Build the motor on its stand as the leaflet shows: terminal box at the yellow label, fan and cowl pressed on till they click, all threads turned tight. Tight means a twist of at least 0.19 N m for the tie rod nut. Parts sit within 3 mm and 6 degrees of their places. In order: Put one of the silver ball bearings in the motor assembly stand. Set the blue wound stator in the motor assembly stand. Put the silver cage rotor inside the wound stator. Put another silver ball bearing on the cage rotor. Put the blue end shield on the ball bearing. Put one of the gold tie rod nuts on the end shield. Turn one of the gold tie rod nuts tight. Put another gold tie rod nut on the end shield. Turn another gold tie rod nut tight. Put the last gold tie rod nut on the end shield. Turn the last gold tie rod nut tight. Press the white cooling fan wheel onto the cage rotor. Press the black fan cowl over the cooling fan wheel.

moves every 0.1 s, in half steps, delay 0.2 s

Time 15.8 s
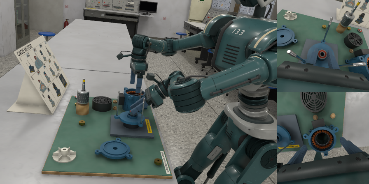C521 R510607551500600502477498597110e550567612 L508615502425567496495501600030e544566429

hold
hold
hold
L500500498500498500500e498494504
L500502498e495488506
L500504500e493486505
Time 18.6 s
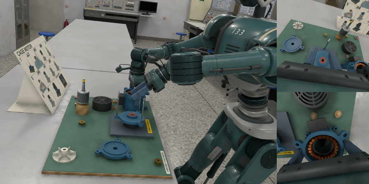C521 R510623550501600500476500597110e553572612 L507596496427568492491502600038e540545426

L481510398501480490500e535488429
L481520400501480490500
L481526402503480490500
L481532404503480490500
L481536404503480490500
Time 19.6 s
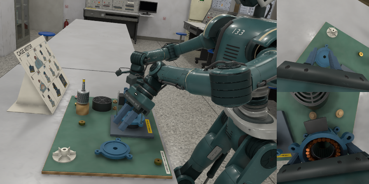C521 R510626550500600501476500597110e554573611 L497606444447581473457502590038e559544393

L499528490
L500514498
hold
hold
R500500500500500500480
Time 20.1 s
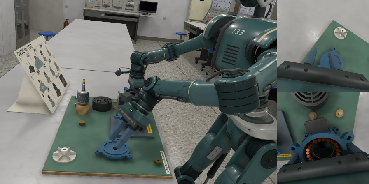C521 R510626550500600501476499597110e554573611 L496616437449582472454502589038e562547391

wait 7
R500500498
hold
hold
R500476496500498500500
R500450496500494500500
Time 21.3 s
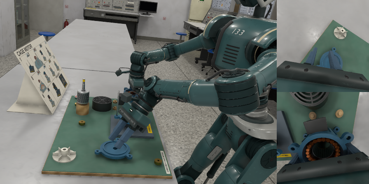C521 R510626550500600501476499597104e554573611 L496616437449582472454502589038e562547391

R497412490500478502500
R494386481498458504500 L502498498
R494378475498442504500
R495394471500434504500e463452489
R497414468500432504500e463446489
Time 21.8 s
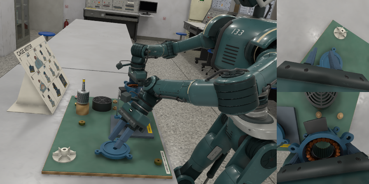C521 R510614549502600501460500592104e550569611 L496616437449582472454502589038e562547391

R497428466498430502500e465440489
R497432464498430502500e465444483
R497434462498430502500e468446481
R497438462500432502500e470450477
R498440460498432502500e472446475
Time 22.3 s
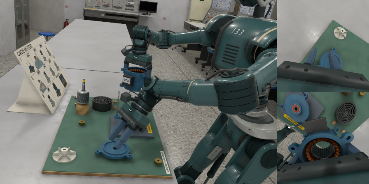C521 R510595540501600501412501548104e541556606 L495616437449582472454502589038e562547392

R498444458498432502500e474452474
R498448458498432502500e476454472
R498450458498432502500e477454466
R498450458498430502500e479464464
R498452456498430502500e480472460
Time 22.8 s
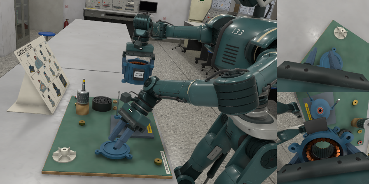C521 R509583529501600501401501483104e533544599 L495616437450582472454502589038e562547392

R498456454500432502500e482462460 Le500502500
R500460454500432500500e484454458
R500460454498430500500e486464459
R500466454498430500500e488482461
R498474454498430502500e488486457
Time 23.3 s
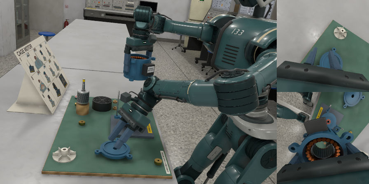C521 R509575517501600501433501426104e528535588 L495616437449582472454502589038e562548391

R500492454500432502500e488498455
R500506456500436500500e490504457
R501528464500450500500e493512467
R502542476500466500500e496516482
R503538488500482500500
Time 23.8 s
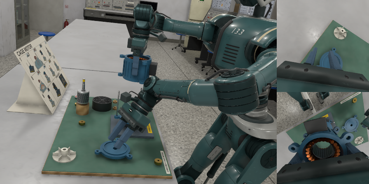C521 R508575504500600500497500400104e525535575 L495616437449582472454502589038e562548391

R502520496
R502502500498498500500
hold
R502484500500500498500
hold
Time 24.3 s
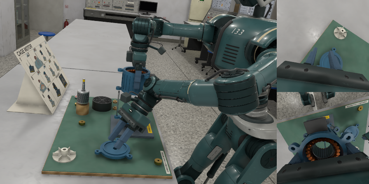C521 R509585501500600500510500400104e525539574 L495616437449582472454502589038e562547392

R502486500
hold
hold
R504486500
R506484501
hold
